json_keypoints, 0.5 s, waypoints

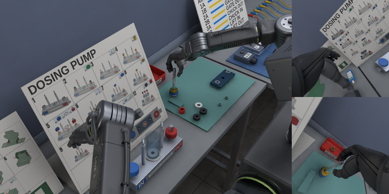R 605 -290 133, 4 0 -100, 99 -15 4, 29, tips 13 19 104, 20 60 105, 5 60 106, -8 34 56, -18 32 50. L 438 277 302, 0 0 -100, -100 0 0, 81, tips 13 10 103, 18 -89 104, 3 -90 105, -11 -90 102, -24 -88 86. Base. Camera -7 587 934, 50 -56 -66, -76 -65 -2
{"right": {"points": [599.4, -289.2, 252.7, 580.3, -286.1, 131.8, 628.8, -293.5, 133.9], "thumb": [13.0, 18.6, 104.4], "index": [20.0, 60.4, 105.4], "middle": [5.4, 60.3, 105.5], "ring": [-8.3, 33.6, 55.9], "little": [-17.7, 32.3, 49.7]}, "left": {"points": [438.0, 277.5, 422.1, 387.5, 277.4, 302.1, 488.1, 277.4, 302.0], "thumb": [12.6, 10.4, 103.3], "index": [17.7, -89.1, 104.2], "middle": [3.4, -89.6, 105.2], "ring": [-10.5, -90.1, 102.1], "little": [-23.7, -87.9, 85.7]}, "base": [0.0, 0.0, 0.000]}

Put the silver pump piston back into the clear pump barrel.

{"right": {"points": [599.5, -289.5, 252.9, 588.7, -287.7, 132.3, 620.8, -292.6, 133.7], "thumb": [13.1, 26.0, 104.6], "index": [20.0, 50.4, 105.5], "middle": [5.4, 49.2, 105.6], "ring": [-8.4, 33.6, 56.1], "little": [-17.4, 32.5, 49.1]}, "left": {"points": [438.1, 277.7, 422.0, 387.6, 277.5, 302.1, 488.2, 277.5, 301.9]}, "base": [0.1, 0.0, 0.000]}
